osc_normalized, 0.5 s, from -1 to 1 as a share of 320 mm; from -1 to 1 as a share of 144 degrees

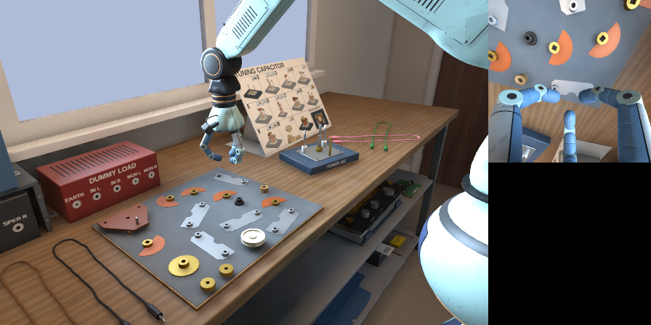R 552 83 878, -1 -1 -100, 98 -19 -1, 32, tips 0 -24 133, 20 12 133, -20 12 132. Base. Camera -57 641 1234, 64 -65 -40, -72 -69 -3

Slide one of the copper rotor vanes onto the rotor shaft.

[0.076, 0.276, -0.106, 0.002, 0.000, 0.045, 0.55, 0.000, 0.000, 0.000, 0.000, 0.000, 0.000, 0.000, 0.000, 0.000, 0.000, 0.000, 0.000]
